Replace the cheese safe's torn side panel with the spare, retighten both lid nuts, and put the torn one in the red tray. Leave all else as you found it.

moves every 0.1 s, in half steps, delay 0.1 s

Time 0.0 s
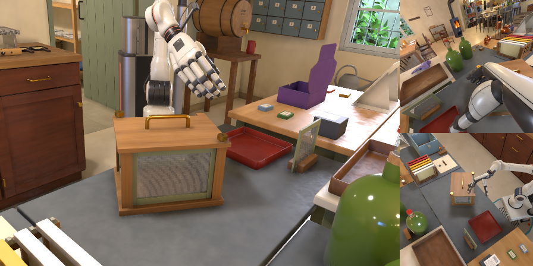C522 R519562521572568510504511401136t521485675i530648677m506649678r482650673l460647646e459522650

hold
R500496500
R500490500e500490500
R498480500e500478500
R498470500e500468500
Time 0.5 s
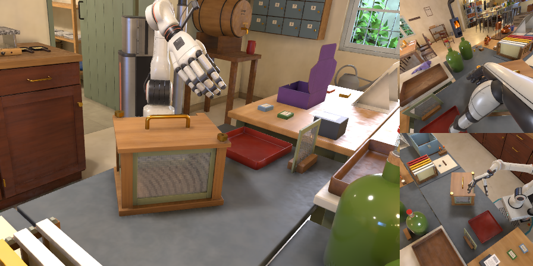C522 R519560521572568510504511401136t521485675i530648677m506649678r482650673l460647646e459521650

R500460500e500462500
R500452500e500458500
R500448500e500458500
R498452500e500458500
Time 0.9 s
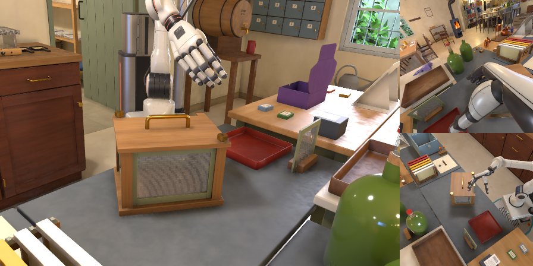C522 R519551521572568510503511401136t521485675i530648677m506649678r482650673l460647646e459513650

R500456500e500460500
R500460500e500460500
R500460500e500460500
R498458500e500460500
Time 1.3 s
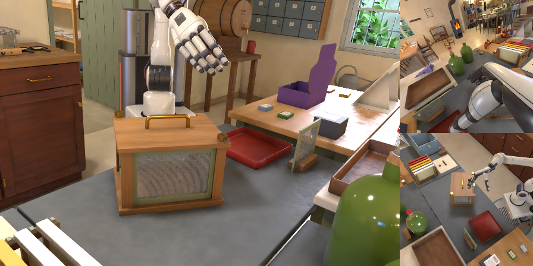C522 R519541521572568510503511401136t521485675i530648677m506649678r482650673l460647646e458504650

R498460500e500460500
R500458500e500458500
R500460500e500458500
R500458500e500458500
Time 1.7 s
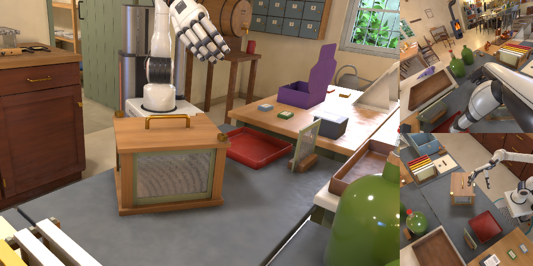C522 R519532521572568510503511401136t521485675i530648677m506649678r482650673l460647646e459495650

R498458500e500460500
R500462500e500462500
R500462500e500462500
R500460500e500460500
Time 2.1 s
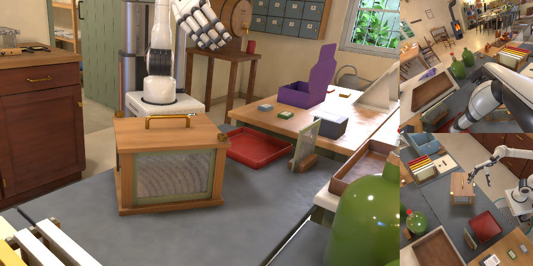C522 R519523521572568510503511401136t521485675i530648677m506649678r482650673l460647646e459486650

R498460500e500458500
R498458500e500458500
R500460502e500460500
R500458502e500460500
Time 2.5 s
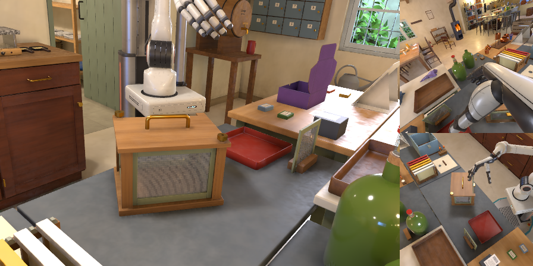C522 R519514521572568510503511401136t521485675i530648677m506649678r482650673l460647646e459477650

R500460500e500460500
R498464500e500460500
R498476500e500462500
R500484500e500474500
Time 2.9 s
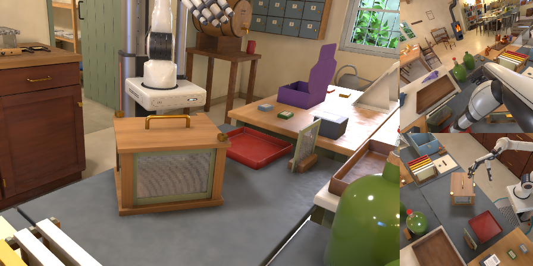C522 R519507521572568510503511401136t521485675i530648677m506649678r482650673l460647646e459468650

R500494500
hold
hold
hold
hold
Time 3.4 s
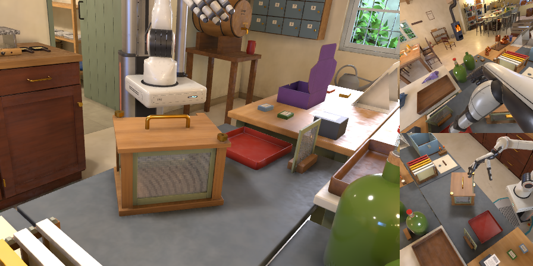C522 R519505521572568510503511401136t521485675i530648677m506649678r482650673l460647646e459465650

R494498498502502500500t500503501i500497501m500496500r500496500l500497501
R486498495506506498500t500509501i500491501m500491500r500491500l500493504
R477502490514512497500t500512501i500489501m500488500r500488500l500493504
R467508486524516498500t500512500i500489500m500488500r500488500
R459516481532522496500t500511500i500490500m500488500r500488500l501494503
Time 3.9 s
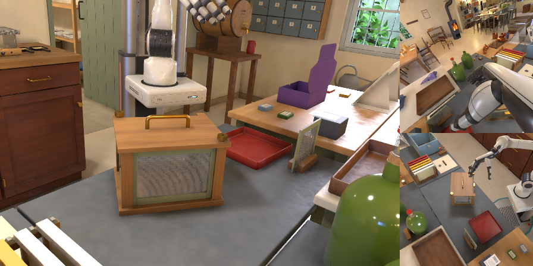C522 R516505520574567510499516401125t521494677i530639678m506640678r482641673l460641649e459465649

R455524479536526494500t500512500i500489500m500488500r500488500l501492504
R453530479540528497500t500513500i500489500m500488500r500488500l500491504
R453530479542528497500t500512500i500490500m500488500r500488500l500490503
R455532479542530499500t500511500i500489500m500488500r500488500l500489502
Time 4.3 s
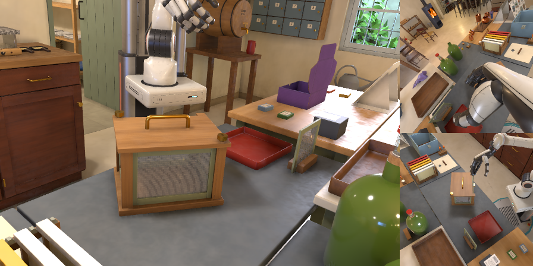C522 R507510516578561513481542411095t521509677i530625678m506625678r482625673l461631653e461463642

R455534479542532499500t500510500i500489500m500488500r500488500l500489501
R457534481542532501500t500510500i500489500m500488500r500488500l500489500
R457536483542532501500t500509500i500488500m500488500r500488500l500490500
R457536483542534503500t500509500i500487500m500488500r500489500l500490500
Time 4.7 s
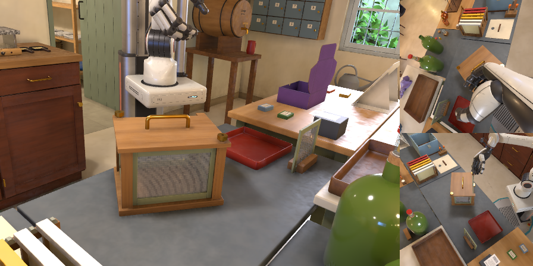C522 R498517512582556511463567436067t521522677i530611678m506609678r482609673l461616656e461461632

R459536483542534503500t500509500i500494500m500495500r500495500l500489500
R459536483542536505500t500503500m500499500r500497500l500491500
R459536483540536507500t500508498i500493498m500497499
R459534483538536508500t500501500i500496500m500498500l500499500
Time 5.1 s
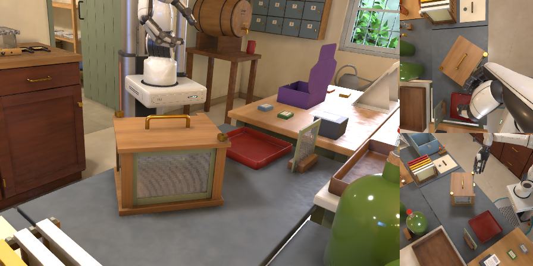C522 R488525508584554505449581472047t521532677i530601678m506600678r482599673l461603655e461461620

R461534483537536510500t500502500i500498500m500499500r500499500l500499500
R463536486537536510500t501514497i500494499m500496499
R465536486535538512500t500501500i500501500m500499500
R463536486533540514500t500504500i500498500m500498500
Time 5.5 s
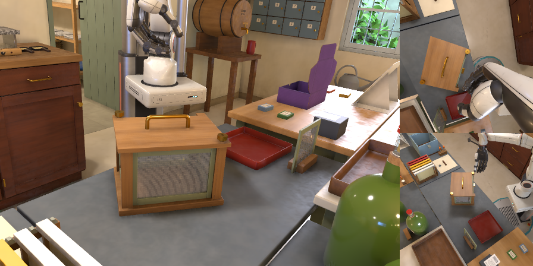C522 R479533503580560497441580511037t522538676i530595678m506597678r482598673l461601655e459462609

R465534486533538516500t499493502i500504501m500502501
R467534486533538518500
R467536484531540518500
R467536484529540520500
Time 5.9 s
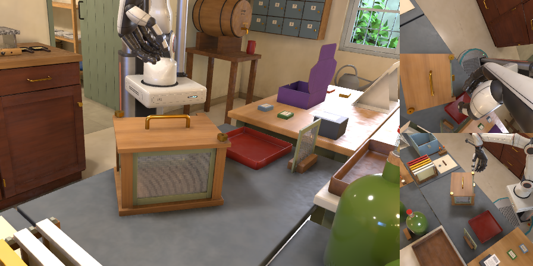C522 R471541500570570490441565548038t521537676i530596678m506597678r482598673l461601655e458465597

R467536484529540522500
R471536484529540524500
R471538484526542526500
R471538484524542528500
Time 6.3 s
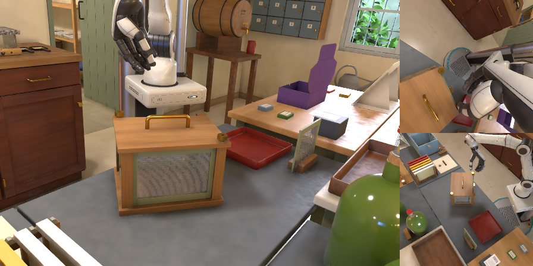C522 R462549496553584486452543577040t521536677i530597678m506597678r482598673l461601655e457470584

R471540486524542530500
R473540486522540530500
R475542484520540529500
R475544484520540531500
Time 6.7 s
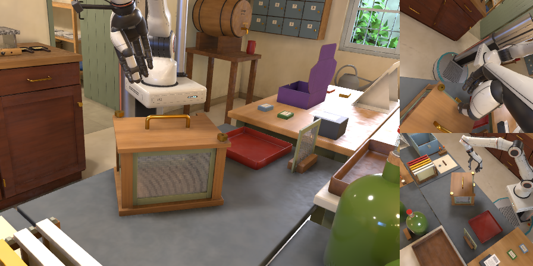C522 R454558492529595489474519595040t521536677i530597678m506597678r482598673l461601655e456478571

R479544487518538531500
R483542489514530525500
R485536491511522517500
R488526495505512510500
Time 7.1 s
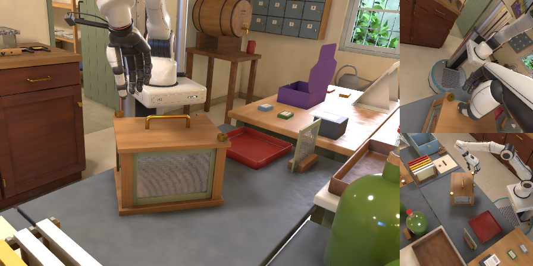C522 R448568489505600498499503600040t521536677i530597678m506597678r482598673l461601655e456489559

R494516500502504504500
R498506502
hold
hold
